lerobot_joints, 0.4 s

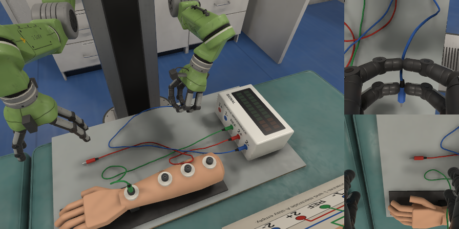R joints 16 -28 86 57 116 153 10, 441 -298 160, 0 0 -100, 0 100 0, 126, tips 18 -74 147, 18 74 147, -18 74 147, -18 -74 147. L joints -8 -44 76 74 66 -121 60, 395 53 94, 5 -42 -91, -99 -11 0, 0, tips 18 7 131, 18 -5 131, -18 -9 129, -18 11 129. Torso joints 636. Base. Camera 827 -140 612, -60 24 -76, 37 93 0
{"right_j1.pos": 15.6, "right_j2.pos": -28.5, "right_j3.pos": 86.3, "right_j4.pos": 56.8, "right_j5.pos": 115.6, "right_j6.pos": 153.0, "right_j7.pos": 10.1, "right_grip.pos": 100, "right_thumb_x.pos": 18.4, "right_thumb_y.pos": -73.9, "right_thumb_z.pos": 146.7, "right_index_x.pos": 18.4, "right_index_y.pos": 73.7, "right_index_z.pos": 146.7, "right_middle_x.pos": -18.4, "right_middle_y.pos": 73.7, "right_middle_z.pos": 146.7, "right_ring_x.pos": -18.4, "right_ring_y.pos": -73.7, "right_ring_z.pos": 146.7, "left_j1.pos": -7.5, "left_j2.pos": -44.4, "left_j3.pos": 75.6, "left_j4.pos": 73.6, "left_j5.pos": 65.6, "left_j6.pos": -120.9, "left_j7.pos": 59.9, "left_grip.pos": 0, "left_thumb_x.pos": 18.3, "left_thumb_y.pos": 7.2, "left_thumb_z.pos": 131.1, "left_index_x.pos": 18.4, "left_index_y.pos": -4.8, "left_index_z.pos": 130.7, "left_middle_x.pos": -18.4, "left_middle_y.pos": -9.2, "left_middle_z.pos": 129.1, "left_ring_x.pos": -18.4, "left_ring_y.pos": 11.3, "left_ring_z.pos": 129.0, "t1.pos": 636.3, "forward.pos": 0.0, "left.pos": 0.0, "turn_left.pos": 0.0}

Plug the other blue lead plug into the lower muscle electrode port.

{"right_j1.pos": 15.6, "right_j2.pos": -28.5, "right_j3.pos": 86.4, "right_j4.pos": 56.8, "right_j5.pos": 115.6, "right_j6.pos": 153.0, "right_j7.pos": 10.1, "right_grip.pos": 100, "right_thumb_x.pos": 18.4, "right_thumb_y.pos": -73.8, "right_thumb_z.pos": 146.7, "right_index_x.pos": 18.4, "right_index_y.pos": 73.6, "right_index_z.pos": 146.7, "right_middle_x.pos": -18.4, "right_middle_y.pos": 73.6, "right_middle_z.pos": 146.7, "right_ring_x.pos": -18.4, "right_ring_y.pos": -73.6, "right_ring_z.pos": 146.7, "left_j1.pos": -1.8, "left_j2.pos": -36.4, "left_j3.pos": 72.6, "left_j4.pos": 67.7, "left_j5.pos": 76.7, "left_j6.pos": -111.1, "left_j7.pos": 55.5, "left_grip.pos": 0, "left_thumb_x.pos": 18.3, "left_thumb_y.pos": -11.9, "left_thumb_z.pos": 115.2, "left_index_x.pos": 18.4, "left_index_y.pos": 23.6, "left_index_z.pos": 105.3, "left_middle_x.pos": -18.4, "left_middle_y.pos": 17.0, "left_middle_z.pos": 107.9, "left_ring_x.pos": -18.4, "left_ring_y.pos": -15.5, "left_ring_z.pos": 108.7, "t1.pos": 636.3, "forward.pos": 0.0, "left.pos": 0.0, "turn_left.pos": 0.0}
